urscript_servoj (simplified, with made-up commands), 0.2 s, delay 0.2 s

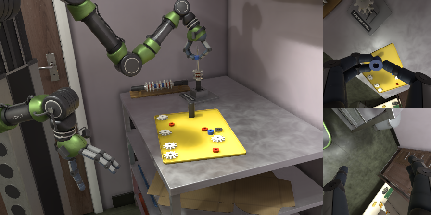R joints 4 -35 140 0 -110 1, 304 -238 904, 57 -6 -82, 82 -7 57, 126, tips 0 -75 146, 12 74 147, -12 74 147. L joints 41 24 106 33 -103 140, 504 515 1045, 0 -1 -100, 97 -25 0, 17, tips 0 17 128, 12 -17 130, -12 -17 130. Torso joints 660. Base. Camera 699 -939 1435, -24 89 -39, 97 22 -7
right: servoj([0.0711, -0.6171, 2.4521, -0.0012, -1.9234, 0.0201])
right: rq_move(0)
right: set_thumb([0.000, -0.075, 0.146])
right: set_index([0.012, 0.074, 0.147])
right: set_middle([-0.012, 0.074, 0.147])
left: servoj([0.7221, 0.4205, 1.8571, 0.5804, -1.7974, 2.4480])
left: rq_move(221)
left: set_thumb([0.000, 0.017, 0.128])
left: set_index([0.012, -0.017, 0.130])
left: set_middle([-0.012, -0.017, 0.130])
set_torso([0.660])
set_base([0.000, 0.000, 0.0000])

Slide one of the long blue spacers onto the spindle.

right: servoj([0.0702, -0.6171, 2.4520, -0.0015, -1.9235, 0.0211])
left: servoj([0.8264, 0.5686, 1.7653, 0.4527, -1.7585, 2.6308])
left: rq_move(251)
left: set_thumb([0.000, 0.014, 0.127])
left: set_index([0.012, -0.013, 0.129])
left: set_middle([-0.012, -0.013, 0.129])
set_base([0.000, 0.000, -0.0001])
